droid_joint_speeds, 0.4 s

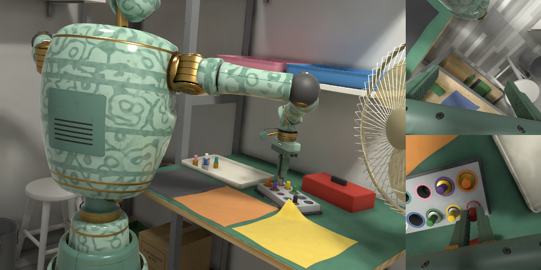R joints 75 90 -89 107 -119 79 -135, 367 -495 76, 0 1 -100, 76 65 1, 13. L joints 108 49 -91 138 132 -108 124, 341 169 232, 0 0 -100, 0 100 0, 110. Torso joints 281. Base. Camera -1096 -669 519, 93 30 -22, 33 -94 8

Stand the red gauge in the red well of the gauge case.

[0.00, -0.02, 0.00, -0.05, 0.01, -0.01, -0.03, 1.00, 0.00, 0.00, 0.00, 0.00, 0.00, 0.00, 0.00, 0.00, 0.000, 0.000, 0.000, 0.000]
